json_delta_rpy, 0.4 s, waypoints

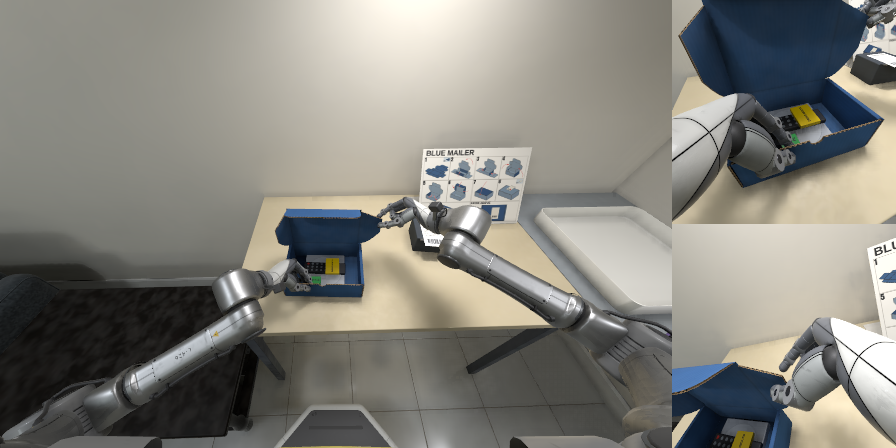R 621 -139 197, 9 82 -57, 99 -11 0, 12, tips 15 31 134, 17 70 135, 6 47 80, -11 43 71. L 476 86 64, -2 -53 -85, -100 5 0, 0, tips 17 -43 134, 25 -56 135, 7 -57 134, -12 -56 131. Base. Head 0 45. Camera 136 -1 666, 71 0 -71, 0 -100 0

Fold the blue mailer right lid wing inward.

{"right": {"position": {"x": 1.5, "y": 4.8, "z": -3.2}, "rotation": {"roll": 0.0, "pitch": 0.1, "yaw": 0.8}, "grip": 0.08, "thumb": {"thumb_x": 0.5, "thumb_y": 3.5, "thumb_z": 0.0}, "index": {"index_x": 0.5, "index_y": -3.5, "index_z": 0.0}, "middle": {"middle_x": -0.2, "middle_y": -0.2, "middle_z": -0.1}, "ring": {"ring_x": 0.0, "ring_y": -0.3, "ring_z": 0.3}}, "left": {"position": {"x": -0.1, "y": 0.1, "z": 0.4}, "rotation": {"roll": 0.1, "pitch": 0.1, "yaw": 0.1}, "thumb": {"thumb_x": 3.0, "thumb_y": -37.1, "thumb_z": -20.0}, "index": {"index_x": -4.3, "index_y": 21.0, "index_z": -11.2}, "middle": {"middle_x": -1.1, "middle_y": 9.0, "middle_z": -5.2}, "ring": {"ring_x": 0.4, "ring_y": 6.8, "ring_z": -3.0}}, "base": {"forward": 0.0, "left": -0.1, "turn_left": 0.0}}
